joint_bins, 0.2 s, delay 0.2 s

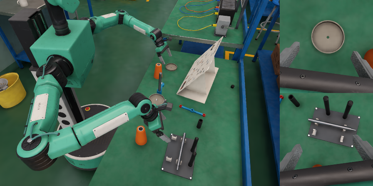R joints 100 72 -96 111 -102 65 31, 620 -389 212, 52 10 -85, 19 -98 1, 108. L joints 62 67 -70 107 -111 58 17, 625 357 68, 46 -19 -87, -41 -91 -1, 110. Torso joints 513. Base. Camera 580 -873 921, -10 70 -71, 99 12 -2

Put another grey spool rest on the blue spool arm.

128 128 128 128 128 128 128 251 127 123 128 124 127 127 128 255 128 128 128 128
